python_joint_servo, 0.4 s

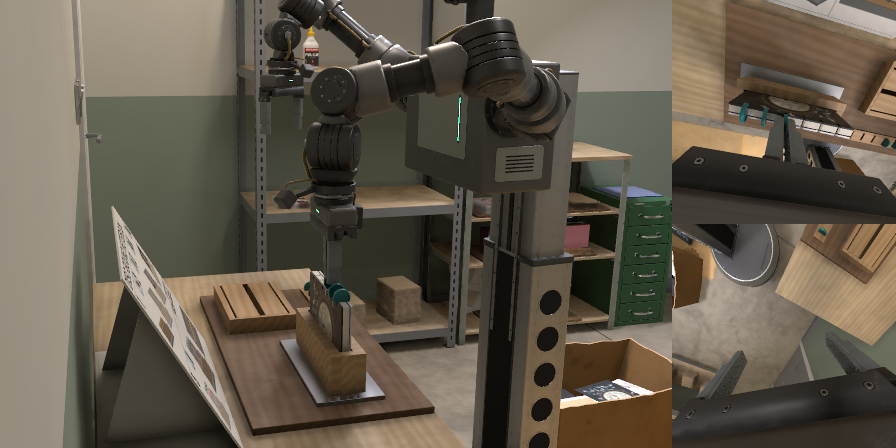R joints 137 32 -114 122 -72 34 -127, 431 -219 336, 0 0 -100, 82 57 0, 110. L joints 116 43 -130 85 -70 20 -57, 565 432 182, 0 0 -100, -10 -99 0, 4. Torso joints 780. Base. Camera 1042 1605 578, -37 -90 -24, -93 38 1
right.servo_j([2.386, 0.550, -1.981, 2.127, -1.248, 0.601, -2.220])
right.gripper.move(0.110)
left.servo_j([2.023, 0.755, -2.264, 1.477, -1.230, 0.355, -1.004])
left.gripper.move(0.004)
torso.move(0.780)
base.move(0.000, 0.000, 0.000)

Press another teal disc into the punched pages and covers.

right.servo_j([2.386, 0.549, -1.982, 2.126, -1.248, 0.601, -2.220])
left.servo_j([2.001, 0.756, -2.263, 1.474, -1.214, 0.342, -1.002])
left.gripper.move(0.000)
